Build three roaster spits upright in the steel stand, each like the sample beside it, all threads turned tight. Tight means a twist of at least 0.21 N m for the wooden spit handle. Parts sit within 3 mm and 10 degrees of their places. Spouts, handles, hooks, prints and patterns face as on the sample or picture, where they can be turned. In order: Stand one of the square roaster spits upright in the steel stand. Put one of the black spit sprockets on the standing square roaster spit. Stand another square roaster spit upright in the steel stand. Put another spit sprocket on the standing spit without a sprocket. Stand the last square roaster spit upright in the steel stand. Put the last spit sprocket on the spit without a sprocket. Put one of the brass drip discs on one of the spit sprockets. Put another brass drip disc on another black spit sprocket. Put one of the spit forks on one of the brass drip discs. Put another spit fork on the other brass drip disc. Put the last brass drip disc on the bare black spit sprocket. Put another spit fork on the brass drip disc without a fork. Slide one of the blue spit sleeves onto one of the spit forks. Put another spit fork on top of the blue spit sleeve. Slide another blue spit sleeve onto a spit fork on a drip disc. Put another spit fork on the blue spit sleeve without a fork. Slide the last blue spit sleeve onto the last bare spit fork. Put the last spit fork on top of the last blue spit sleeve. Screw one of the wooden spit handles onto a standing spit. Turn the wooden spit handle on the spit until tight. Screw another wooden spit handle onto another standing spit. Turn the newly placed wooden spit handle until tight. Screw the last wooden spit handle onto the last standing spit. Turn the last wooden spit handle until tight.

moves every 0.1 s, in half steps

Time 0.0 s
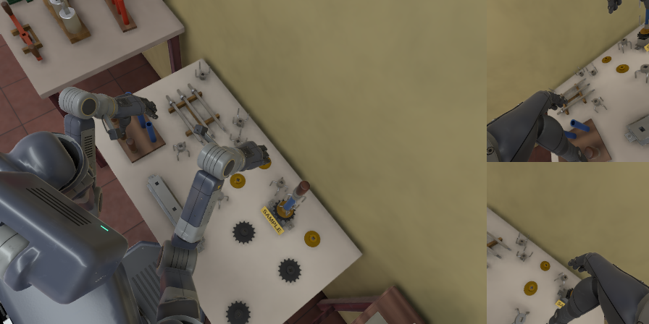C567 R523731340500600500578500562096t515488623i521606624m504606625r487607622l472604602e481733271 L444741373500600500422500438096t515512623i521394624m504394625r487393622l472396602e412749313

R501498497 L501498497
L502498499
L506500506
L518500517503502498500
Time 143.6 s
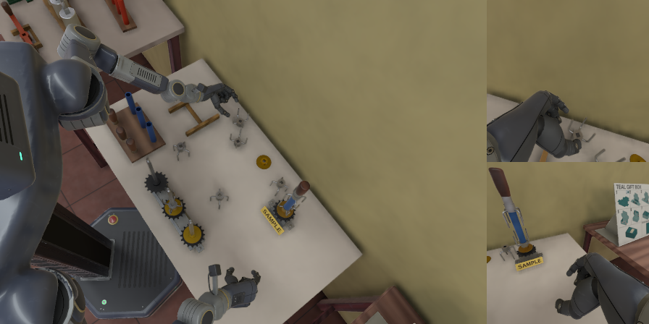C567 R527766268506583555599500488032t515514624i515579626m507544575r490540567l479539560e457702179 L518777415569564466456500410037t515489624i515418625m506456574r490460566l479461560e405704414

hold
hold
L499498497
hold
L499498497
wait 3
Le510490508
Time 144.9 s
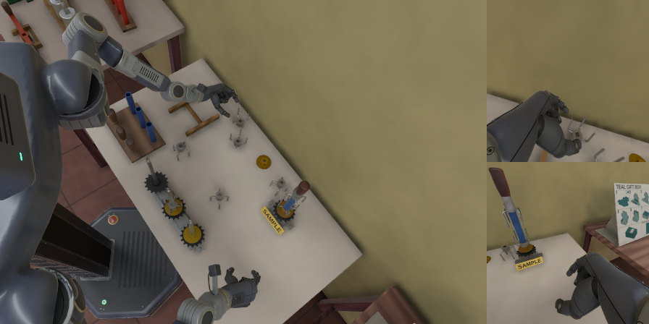C567 R527766268507583555599500488032t515514624i515579626m507544575r490540567l479539560e457702179 L518777415569564466456500410037t515489624i515418625m506456574r490460566l479461560e412697419

Le558452522
Le556456517
hold
hold
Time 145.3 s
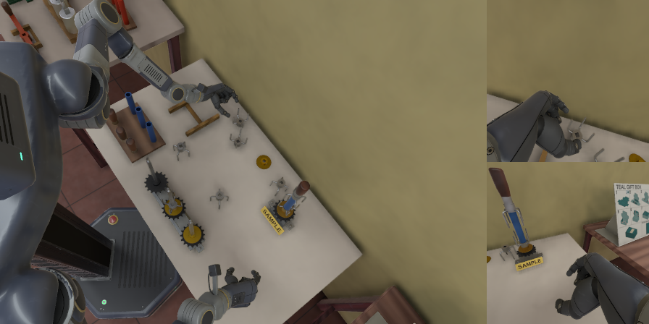C567 R527766268506583555599500488032t515514624i515579626m507544575r490540567l479539560e457702179 L518776415569564466456500410037t515489624i515418625m506456574r490460566l479461560e421688422

hold
hold
hold
L507518494t500499500i500501500e502526494
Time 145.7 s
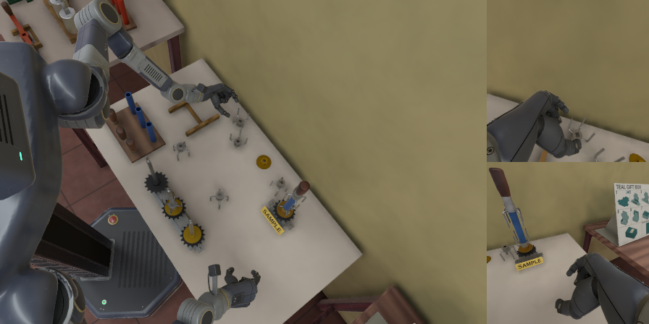C567 R527766268507583555599500488032t515514624i515579626m507544575r490540567l479539560e457702179 L518777415569564466456500410037t515489624i515418625m506456574r490460566l479461560e421688422

L512538490500498500500t501493500i501507500m500500499r500500499l500500499e501554487
L516550487t500497500i500502500m500501500r500499500l500500501
L519554488t500493499i500506499l500500499e510564480
L519550488t500501500i500498500m500500501r500500501l500500501e505564476
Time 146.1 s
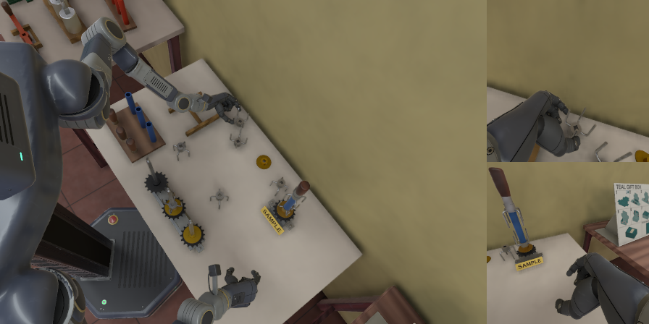C567 R527766268506583555599500488032t515514624i515579626m507544575r490540567l479539560e457702179 L522788412569564467457500410028t515483624i515423625m506457574r490459566l479461559e422701419

L517538489e508550479
L517524489e513536483
L517514489e511524487
L508506495
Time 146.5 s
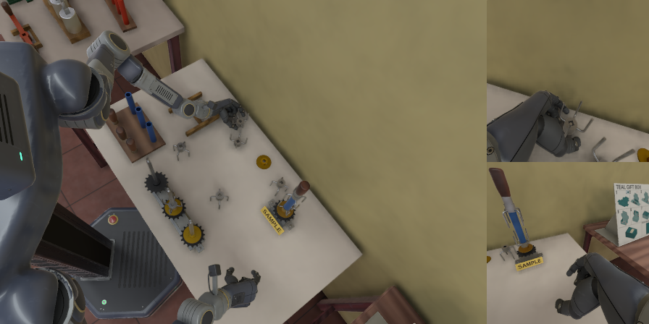C567 R527766268507583555599500488032t515514624i515579626m507544575r490540567l479539560e457702179 L526794410569564467457500410032t515486624i515421625m506456575r490460566l478461560e424710415

L501502498
hold
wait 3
Lt500495500i500505500
hold
